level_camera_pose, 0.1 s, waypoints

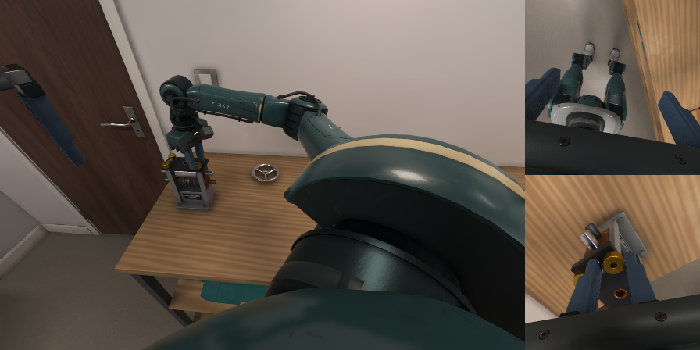R -199 372 481, -1 100 1, -44 1 -90, 28. L -242 125 130, 0 100 0, 58 0 81, 110. Base. Head -54 41. Camera 570, 0 66 75, 100 0 0
R450593370499600501456501410028 L439531282500600500558500581110 B500500500 E500500

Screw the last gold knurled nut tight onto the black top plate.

R450593370500600501439501421010 E503497
